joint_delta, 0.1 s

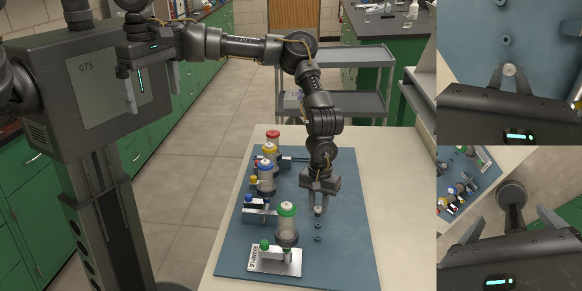R joints 135 8 -85 124 -69 42 -144, 315 -33 493, 0 0 -100, 0 -100 0, 110. L joints 82 38 -122 85 -53 -4 -128, 516 352 40, 0 0 -100, -100 -8 0, 26. Torso joints 843. Camera 873 -485 738, -58 67 -46, 78 62 -9

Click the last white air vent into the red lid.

R501499501501500500503500 L536543505576472485520490
